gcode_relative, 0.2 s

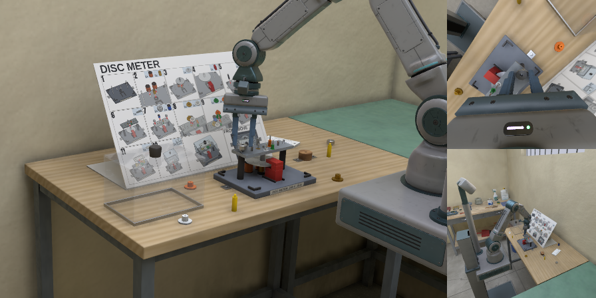R 489 228 118, -11 11 -99, 68 74 0, 30. Base. Camera -737 1322 631, 73 -61 -31, -63 -78 5

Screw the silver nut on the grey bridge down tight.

G91 G1 X-0.3 Y0.2 Z0.1 A-2.3 B-2.9 C11.0 S29.7
